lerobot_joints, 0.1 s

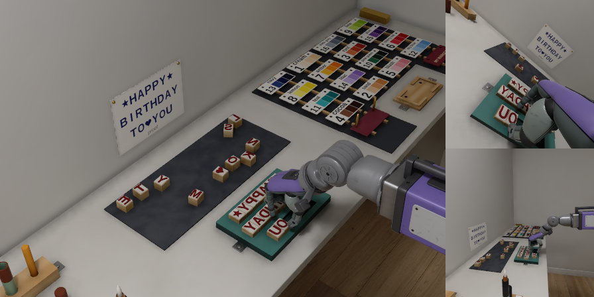R joints -6 86 13 0 -50 0, 649 73 852, 0 0 -100, 100 9 0, 14, tips 15 22 122, 16 70 123, 7 33 71, -8 28 66, -17 31 57. Torso joints 584. Base. Camera 84 722 1743, 58 -51 -64, -67 -74 -2
{"j1.pos": -5.5, "j2.pos": 86.4, "j3.pos": 12.6, "j4.pos": -0.2, "j5.pos": -49.6, "j6.pos": 0.4, "grip.pos": 16, "thumb_x.pos": 14.6, "thumb_y.pos": 22.2, "thumb_z.pos": 121.8, "index_x.pos": 15.7, "index_y.pos": 70.5, "index_z.pos": 122.8, "middle_x.pos": 7.3, "middle_y.pos": 32.8, "middle_z.pos": 70.9, "ring_x.pos": -7.9, "ring_y.pos": 28.4, "ring_z.pos": 66.1, "little_x.pos": -16.5, "little_y.pos": 31.2, "little_z.pos": 56.8, "t1.pos": 583.7, "forward.pos": 0.0, "left.pos": 0.0, "turn_left.pos": 0.0}

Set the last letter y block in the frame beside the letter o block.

{"j1.pos": -8.9, "j2.pos": 87.8, "j3.pos": 44.8, "j4.pos": -11.7, "j5.pos": -52.4, "j6.pos": 19.8, "grip.pos": 16, "thumb_x.pos": 14.8, "thumb_y.pos": 22.6, "thumb_z.pos": 121.6, "index_x.pos": 15.2, "index_y.pos": 72.1, "index_z.pos": 122.8, "middle_x.pos": 6.3, "middle_y.pos": 33.3, "middle_z.pos": 79.2, "ring_x.pos": -7.9, "ring_y.pos": 29.3, "ring_z.pos": 71.1, "little_x.pos": -17.6, "little_y.pos": 31.2, "little_z.pos": 64.1, "t1.pos": 583.6, "forward.pos": 0.0, "left.pos": 0.0, "turn_left.pos": 0.0}
